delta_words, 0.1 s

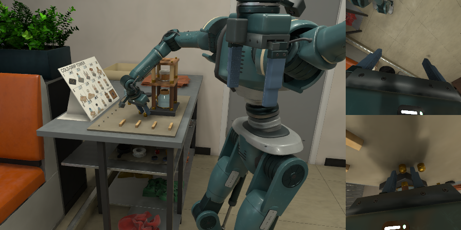R -138 498 1421, 34 84 42, -78 0 63, 36. L 132 122 474, 0 100 0, 27 0 -96, 110. Base. Camera 534, 1 34 94, 100 -2 0

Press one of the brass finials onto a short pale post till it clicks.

R down 9 tipaway 0 L right 0 B500500500
